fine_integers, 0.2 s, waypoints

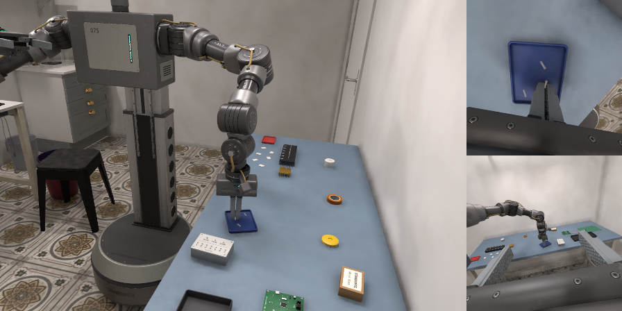R 435 -72 439, 16 98 -7, 98 -15 11, 110. L 491 578 17, 0 0 -100, 23 -97 0, 2. Camera 1260 738 549, -89 -20 -40, -24 97 4
43544,-7155,43882,-13338,-12650,-13612,11000,49140,57829,1668,-31182,-3615,44,240

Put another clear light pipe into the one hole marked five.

43529,-7168,43887,-13336,-12650,-13616,11000,49157,57826,1661,-31182,-3617,41,1640
